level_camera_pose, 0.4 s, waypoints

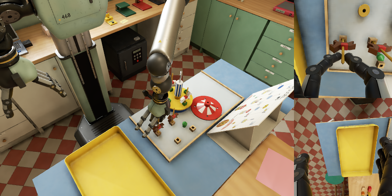R -338 415 354, 0 100 0, 78 0 62, 126, tips 0 -75 145, 23 74 147, 0 74 147, -23 74 147. L 42 686 460, 0 100 0, 79 0 62, 3, tips 0 11 146, 23 -102 129, 0 -10 148, -23 -100 132. Base. Camera 811, -1 76 65, 100 2 0
R415604339500600500578500562126t500500500i500500500m500500500r500500500 L510671365500600500579500562003t500500500i500500500m500500500r500500500 B500500500

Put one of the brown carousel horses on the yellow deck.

L510665365500600500579500562000t500494497i500509507m500510496r500504503
